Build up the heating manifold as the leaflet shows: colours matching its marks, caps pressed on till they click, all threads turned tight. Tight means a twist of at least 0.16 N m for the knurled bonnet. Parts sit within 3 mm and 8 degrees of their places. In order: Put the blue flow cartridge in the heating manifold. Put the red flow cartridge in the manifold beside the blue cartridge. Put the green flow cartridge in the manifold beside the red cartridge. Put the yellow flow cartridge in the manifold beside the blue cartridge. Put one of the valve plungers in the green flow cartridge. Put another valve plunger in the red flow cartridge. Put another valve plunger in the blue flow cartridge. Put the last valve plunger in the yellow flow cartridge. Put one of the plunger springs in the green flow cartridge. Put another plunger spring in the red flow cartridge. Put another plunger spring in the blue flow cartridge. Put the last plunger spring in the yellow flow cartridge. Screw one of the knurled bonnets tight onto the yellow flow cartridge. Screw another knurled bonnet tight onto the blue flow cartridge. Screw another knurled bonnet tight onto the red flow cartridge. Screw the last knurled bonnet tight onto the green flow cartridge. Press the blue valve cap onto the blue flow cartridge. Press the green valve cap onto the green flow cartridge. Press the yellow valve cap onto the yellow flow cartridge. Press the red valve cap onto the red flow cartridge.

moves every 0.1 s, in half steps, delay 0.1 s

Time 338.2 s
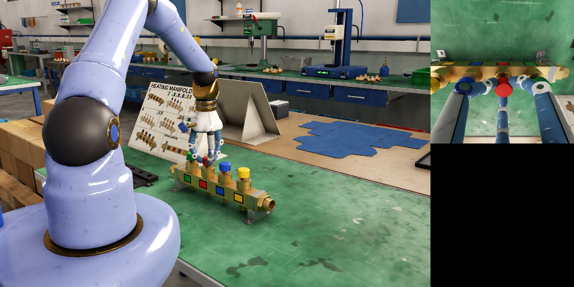C517 R492594517500600501472499596024t500483645i518510645m481512645e458486459

R500522500t500527483m533480475
hold
R500516500
R500508500e494504503
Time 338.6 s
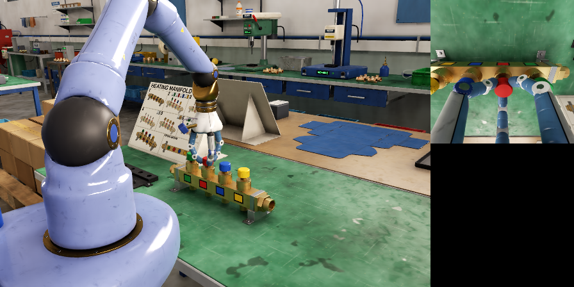C517 R492595517500600501472499596024t500483645i518510645m481512644e458486459

R500504500e492504502
R500502500
R500500500
hold
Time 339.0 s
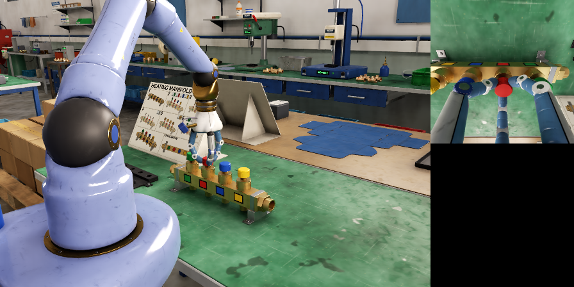C517 R492594516500600500472500596024t500483645i518510645m481511645e457486459

hold
R500498500
R500496500
R500492500
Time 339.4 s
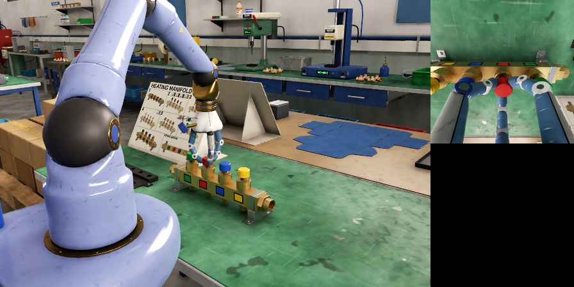C517 R492594517500600500472500596024t500483645i517511645m481511645e457486459

R501490498
R500500500
hold
hold
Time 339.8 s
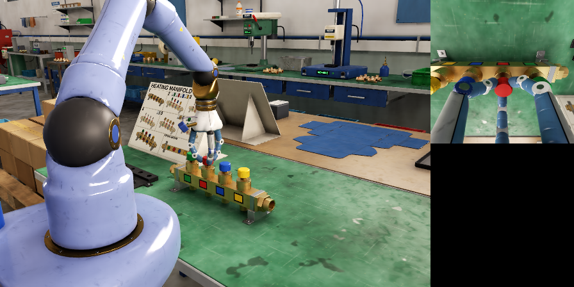C517 R492594517500600500472500596024t500483645i517511645m481511645e457486459

hold
hold
hold
R501498498t500523487i471482479m531483480
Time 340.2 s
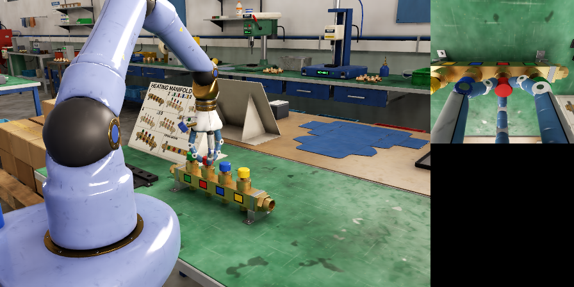C517 R492594517500600500472500596024t500483645i517511645m481511645e457486459

R501496498t500510495i486491493m514492493
Rt500499500i500500501m500500501
R500494500i500501500m499500500
R500486500t500499499i501501499m499501499
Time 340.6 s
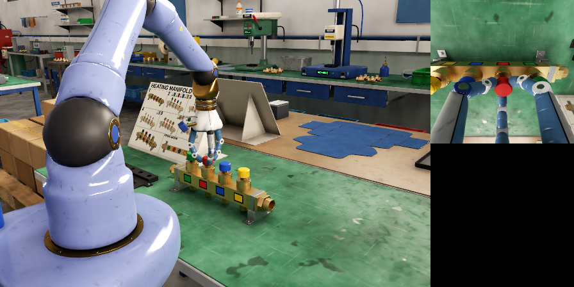C517 R492593516500600500472500596028t500481646i519511646m479512646e457486458

R500478500t500499499i501501499m499501499
R501466498t500496500i503502500m497502500
R499454497t500487502i509505501m491505501
R493440487t500484502i512506501m488506501
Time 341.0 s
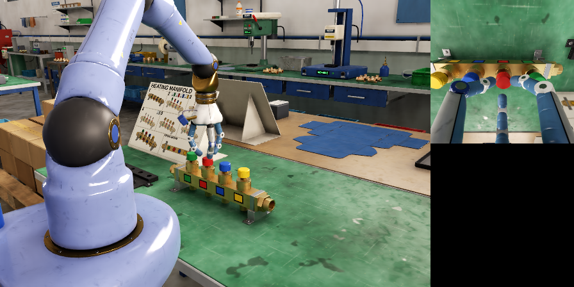C517 R492588516500600500472500596034t500477645i521513646m477514646e457484457

R490432476m492505501
R488438468t500494500m496502500
R487450466m499501500
R488468471t500499500
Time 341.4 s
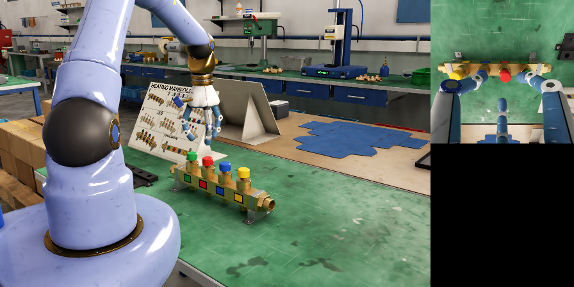C517 R490574511500600501472499596058t500463647i532518647m468519646e454475449

R491480479t500499500
R496490491
hold
R500500500
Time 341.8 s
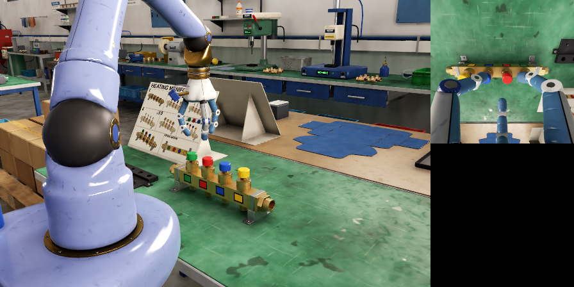C517 R488570507500600501472500596059t500462647i532519647m467519646e453471444

hold
hold
hold
hold
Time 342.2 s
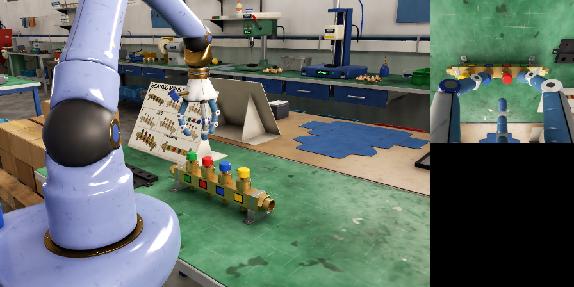C517 R488570507500600500472500596059t500462647i532519647m467519646e453471444

hold
hold
hold
hold
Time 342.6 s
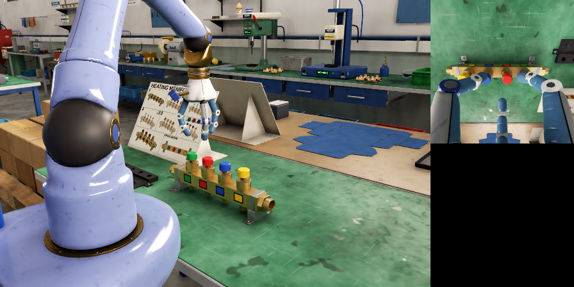C517 R488571507500600500472500596059t500462647i532519647m467519646e453471444

done
